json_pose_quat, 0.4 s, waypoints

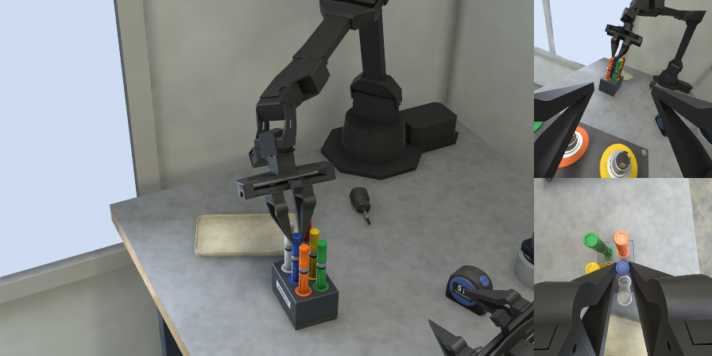R 423 -120 147, 3 42 -91, 100 -8 0, 13. L 337 169 195, 19 -97 -14, -95 -21 23, 66. Camera 897 795 966, -35 -75 -57, -90 43 -1
{"right": {"position": [0.423, -0.120, 0.147], "rotation": [0.144, -0.718, -0.663, -0.157], "gripper": 0.013}, "left": {"position": [0.337, 0.169, 0.195], "rotation": [0.475, 0.634, -0.409, 0.453], "gripper": 0.066}}

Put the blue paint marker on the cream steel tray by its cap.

{"right": {"position": [0.424, -0.120, 0.180], "rotation": [0.141, -0.719, -0.664, -0.153], "gripper": 0.003}}
